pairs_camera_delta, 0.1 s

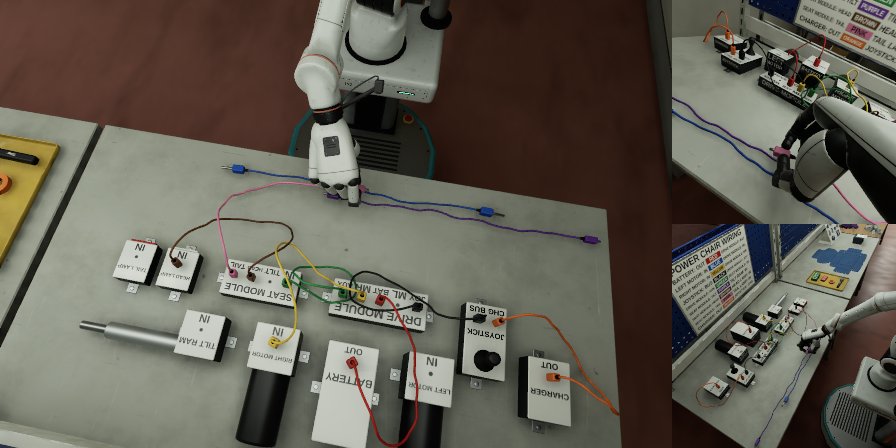R 51 -82 996, 26 42 87, -3 91 -42, 0, tips 24 51 154, 26 82 157, 9 64 89, -14 61 80, -31 59 72. Base. Camera 1790, 1 -37 -93

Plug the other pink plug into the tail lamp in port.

position x=-44 y=-12 z=+3 rotation rx=+3.2 ry=-8.3 rz=-1.3 grip=-1 thumb thumb_x=+2 thumb_y=+16 thumb_z=-7 index index_x=+3 index_y=-16 index_z=-9 middle middle_x=+0 middle_y=-1 middle_z=+1 ring ring_x=-1 ring_y=+0 ring_z=+0 little little_x=+1 little_y=+0 little_z=+0 | base forward=+0 left=+0 turn_left=+0.0
